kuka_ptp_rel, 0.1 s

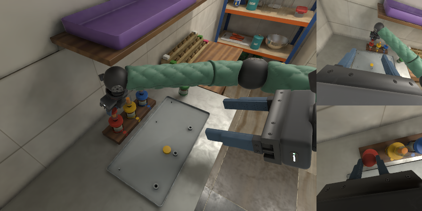R joints 73 20 -72 67 56 -80 45, 1038 -73 177, 34 0 -94, 0 -100 0, 38. L joints 126 29 -109 141 51 -88 115, 605 8 487, 88 -3 -47, -3 -100 1, 75. Torso joints 762. Base. Camera 599 232 725, 37 -57 -73, -84 -54 -1

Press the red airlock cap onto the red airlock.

R: GRIP(29.5)
